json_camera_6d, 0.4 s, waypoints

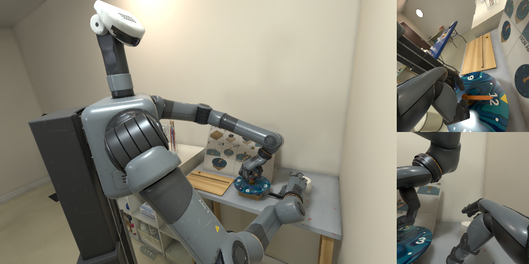R 386 235 829, 13 32 94, 64 -75 16, 96, tips 17 -13 122, 29 104 124, 6 107 125, -18 107 121. L 252 228 904, 12 95 29, 99 -11 -5, 9, tips 17 -28 107, 26 -65 109, 6 -43 71, -13 -41 63. Base. Camera 592, -11 -95 -30
{"right": {"position": [0.386, 0.235, 0.829], "rotation": [-0.753, -0.583, 0.303, 0.644, -0.748, 0.160], "gripper": 0.096, "thumb": [0.017, -0.013, 0.122], "index": [0.029, 0.104, 0.124], "middle": [0.006, 0.107, 0.125], "ring": [-0.018, 0.107, 0.121]}, "left": {"position": [0.252, 0.228, 0.904], "rotation": [0.021, -0.299, 0.954, 0.993, -0.106, -0.054], "gripper": 0.009, "thumb": [0.017, -0.028, 0.107], "index": [0.026, -0.065, 0.109], "middle": [0.006, -0.043, 0.071], "ring": [-0.013, -0.041, 0.063]}, "base": [0.000, 0.000, 0.000]}

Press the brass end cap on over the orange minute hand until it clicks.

{"right": {"position": [0.386, 0.235, 0.829], "rotation": [-0.754, -0.584, 0.302, 0.644, -0.749, 0.159], "gripper": 0.096, "thumb": [0.017, -0.013, 0.122], "index": [0.029, 0.106, 0.124], "middle": [0.006, 0.107, 0.125], "ring": [-0.018, 0.107, 0.121]}, "left": {"position": [0.251, 0.223, 0.904], "rotation": [0.020, -0.299, 0.954, 0.993, -0.106, -0.054], "gripper": 0.010, "thumb": [0.017, -0.028, 0.107], "index": [0.026, -0.065, 0.109], "middle": [0.006, -0.044, 0.075], "ring": [-0.013, -0.040, 0.066]}, "base": [0.000, 0.000, 0.000]}
